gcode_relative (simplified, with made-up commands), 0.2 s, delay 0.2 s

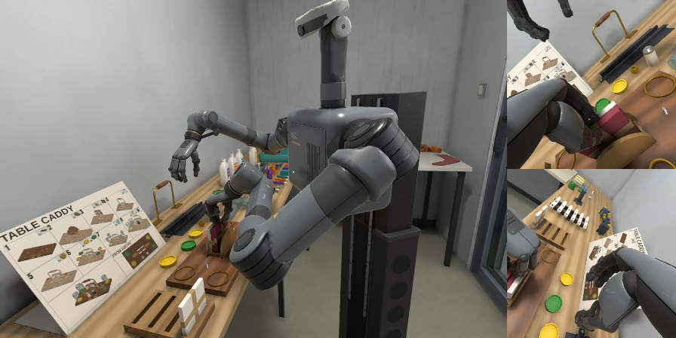R 439 -347 275, 0 0 -100, 71 71 0, 50, tips 17 14 124, 27 80 125, 6 81 125, -16 80 121. L 354 -221 136, 10 -8 -99, -79 60 -13, 9, tips 17 -32 124, 24 -57 125, 6 -56 124, -14 -43 56. Base. Camera 419 607 545, -23 -94 -27, -97 25 -6

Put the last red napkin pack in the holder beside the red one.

T1 G91 G1 X0.0 Y0.0 Z0.0 A0.0 B0.0 C0.0 S50.2
T2 G91 G1 X0.0 Y0.0 Z0.0 A0.0 B0.0 C0.0 S20.0
T2 M100 (thumb) 0.0 4.9 0.1
T2 M100 (index) 1.1 -6.5 -0.1
T2 M100 (middle) 0.0 -6.6 -0.1
T2 M100 (ring) -0.2 0.6 1.6
